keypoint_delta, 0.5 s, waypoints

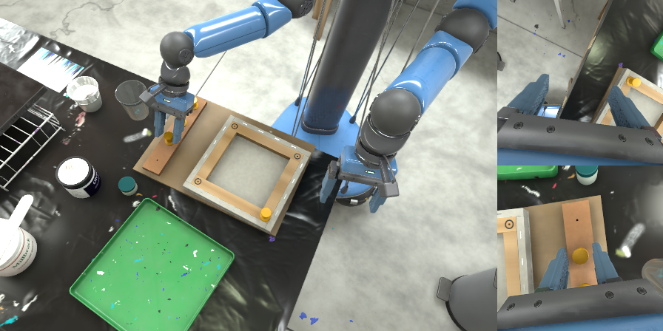R -171 783 479, -19 88 -43, -92 0 39, 39. L 236 675 266, -9 95 -31, -98 -4 18, 94. Camera 836, 4 89 45, 100 -4 0

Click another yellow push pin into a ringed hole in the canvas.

R500507499464499515536499484 L501500500
